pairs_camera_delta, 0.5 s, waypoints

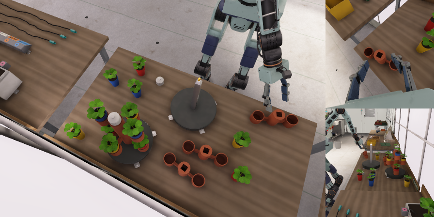R 486 -27 888, 36 79 49, -85 49 -17, 80. Base. Camera 949, -5 -41 -91

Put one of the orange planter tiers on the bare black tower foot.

position x=+24 y=+56 z=+36 rotation rx=-0.2 ry=-0.3 rz=+0.1 grip=-14
